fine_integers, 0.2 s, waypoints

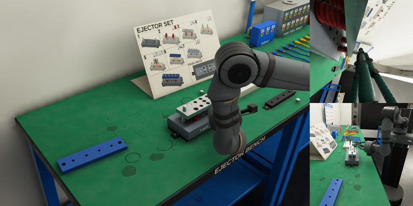R 406 -336 126, -24 -97 -7, 83 -25 49, 14. Base. Camera 790 575 722, -13 -82 -56, -99 16 0
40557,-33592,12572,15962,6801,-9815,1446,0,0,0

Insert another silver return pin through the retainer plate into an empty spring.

40557,-33592,12172,15916,6801,-9855,806,32,21,1
